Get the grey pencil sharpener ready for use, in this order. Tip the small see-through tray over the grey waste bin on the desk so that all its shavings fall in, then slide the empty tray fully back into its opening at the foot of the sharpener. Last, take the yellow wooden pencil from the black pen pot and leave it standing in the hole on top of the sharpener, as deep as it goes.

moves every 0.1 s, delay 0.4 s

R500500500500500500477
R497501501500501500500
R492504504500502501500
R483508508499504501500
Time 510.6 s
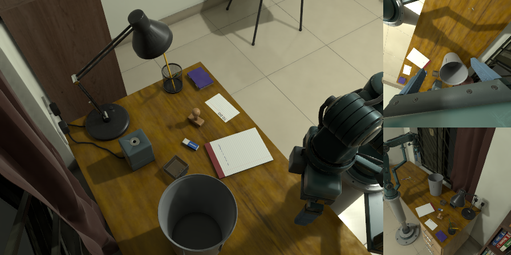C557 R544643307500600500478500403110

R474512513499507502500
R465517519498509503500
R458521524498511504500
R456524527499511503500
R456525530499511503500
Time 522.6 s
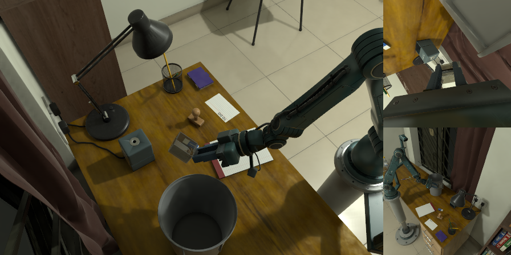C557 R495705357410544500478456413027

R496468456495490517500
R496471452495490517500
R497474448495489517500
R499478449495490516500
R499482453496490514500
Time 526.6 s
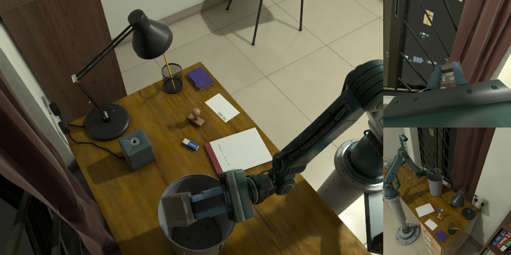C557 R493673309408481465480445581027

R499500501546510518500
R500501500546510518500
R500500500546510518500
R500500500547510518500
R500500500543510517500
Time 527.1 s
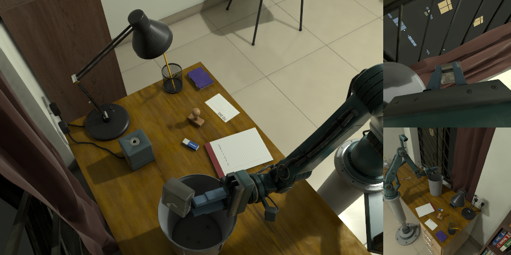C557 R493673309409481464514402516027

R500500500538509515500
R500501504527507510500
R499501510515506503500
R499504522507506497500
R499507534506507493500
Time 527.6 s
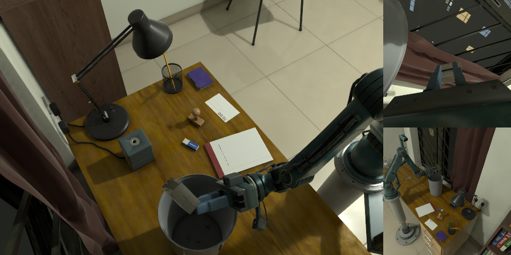C557 R493673309409481464538429441027

R499510545508508490500
R499512553510509487500
R500515558511508485500
R502518556512507484500
R501520551512505485500
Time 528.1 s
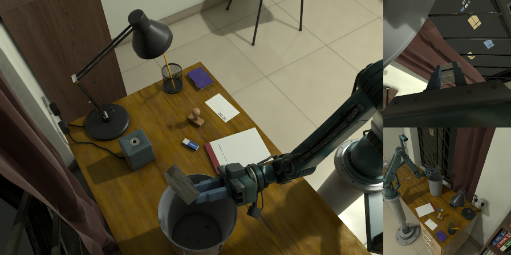C557 R493675319405490471530445422027

R501522548512503484500
R500524546512501484500
R498524543512499484500
R495525540512497484500
R493526539512495484500
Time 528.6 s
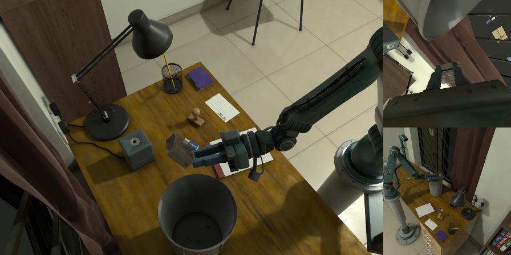C557 R493684346403518483507457410027

R491527537512493485500
R489528537511491486500
R487528537510490487500
R486529537510489487500
R485531537510488487500
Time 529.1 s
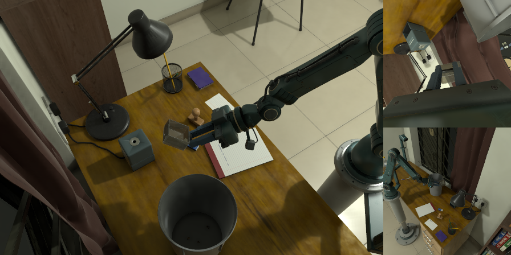C557 R491696367413547486503476403027

R485534538510487488500
R485536538509487488500
R486538539509486488500
R488537536508487489500
R490535532506488491500
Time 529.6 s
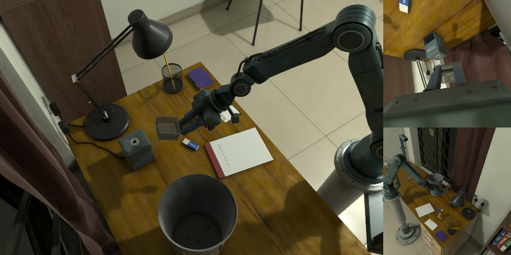C557 R484711385430569481518491402027

R492527524505491493500
R495519517504494496500
R497510509502497498500
R499504504
hold
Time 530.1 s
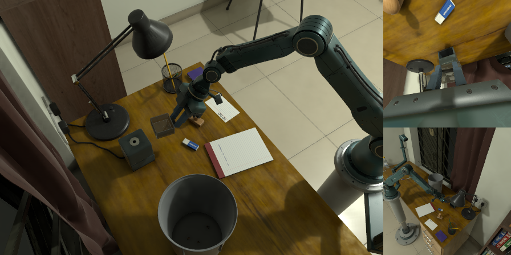C557 R478729403449583477539499408027

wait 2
R500501500
R499507499
R499515499
R498528498500501500500
R498540497
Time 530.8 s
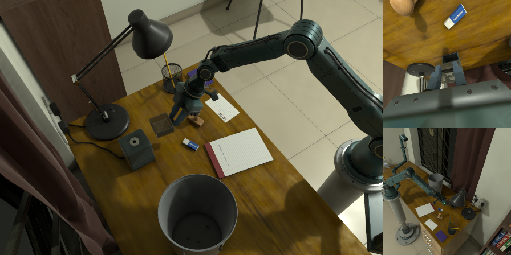C557 R477733407452585477543500410027

R497547496500502500500
R497545497
R498535498
R498523498
R495511496
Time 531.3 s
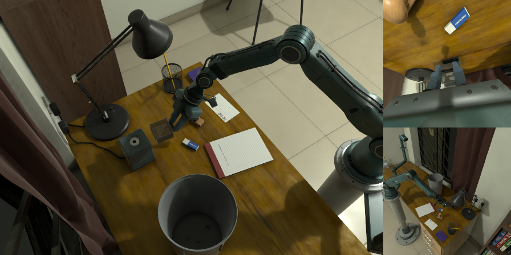C557 R476743406452585477542499409027

R492504495
R491501494
R492500495
R494499494
R496499494
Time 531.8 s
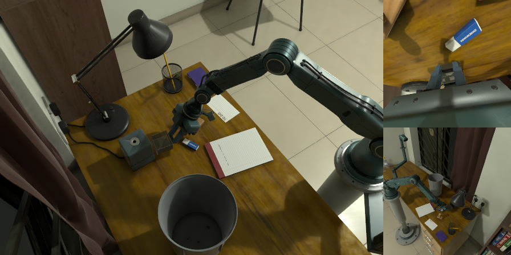C557 R474759404452585478541500409027

R495499495500499500500
R492500497500496500500
R488500498500493500500
R485501497500492500500
R482501494500492500500
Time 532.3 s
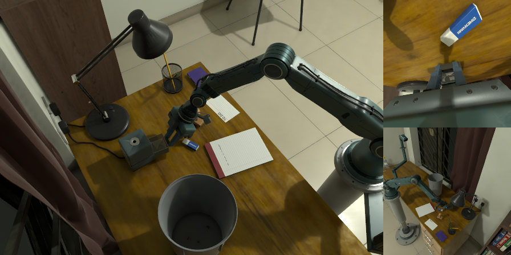C557 R471759401452585478541500409027

R479500492500494501500
R478500490
R480500489500499500500
R484500490
R488500493
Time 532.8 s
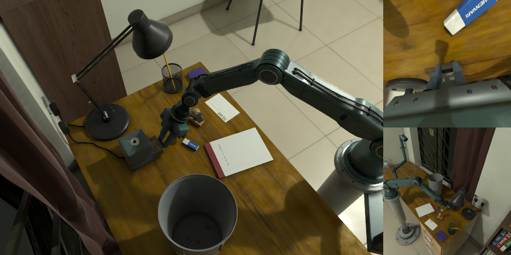C557 R463759399455585473551500414027

hold
hold
R498500499
R498500499500500501500
hold
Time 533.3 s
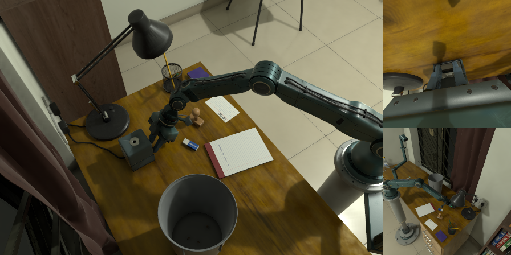C557 R456759395455585472553500415027

hold
R499500499500500500513
hold
hold
R499500499
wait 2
R501499500
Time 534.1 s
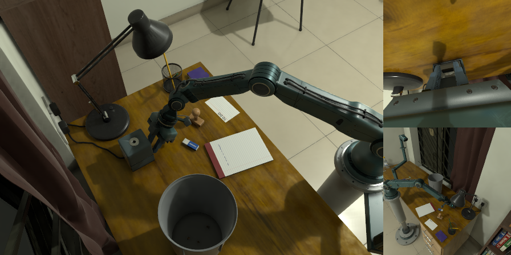C557 R455759395455585472553500415040

R503497502
R507494506500501501500
R512489511499502501500
R517484518498504503500
R520481526497507504500
R522479533495511506500
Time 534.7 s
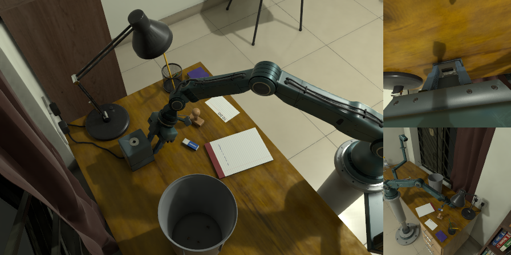C557 R456759395455585472553500415040

R522478537494513507500
R522477540494515508500
R522477541493515509500
R522477541493515509500
R522477542493516509500
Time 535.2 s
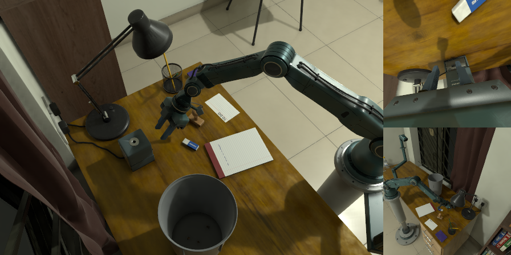C557 R465750407446580474542499409040

R522476543493516509500
R522477542493515509500
R523477542493515509500
R522477542494516509500
R521479543494516509500
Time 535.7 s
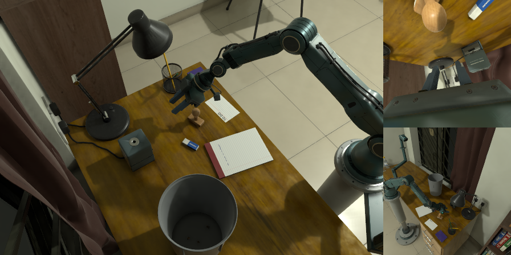C557 R476738428428567482517492402040

R519480542493515509500
R513486542493515509500
R503493541493516509500
R491502540494516509500
R481509540494516509500
